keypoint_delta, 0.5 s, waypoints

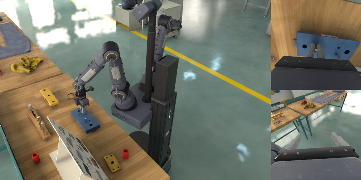R 166 795 1961, -89 43 11, 12 0 99, 110. L -333 1039 1207, 0 100 0, 66 0 -76, 9. Base. Camera 1087, 1 58 81, 100 -2 0

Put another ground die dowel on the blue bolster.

R500500500 L499499500511500488491501510 B500500500
